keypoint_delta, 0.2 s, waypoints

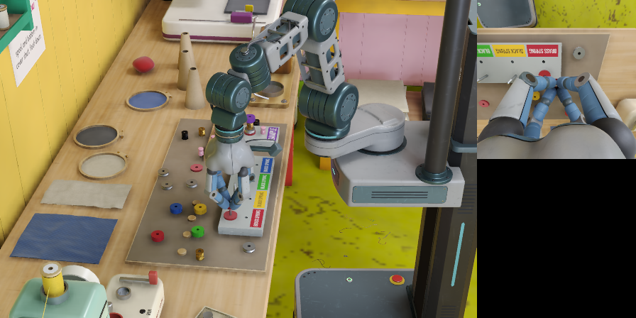R -31 998 1410, -1 100 0, -79 -1 -61, 8, tips 0 -14 156, 13 0 157, 0 14 156, -13 0 157. Base. Camera 1096, -1 54 84, 100 1 0

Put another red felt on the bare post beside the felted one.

R504490549495500497508500508t500502499i495500498m500496498r505500497 B500500500
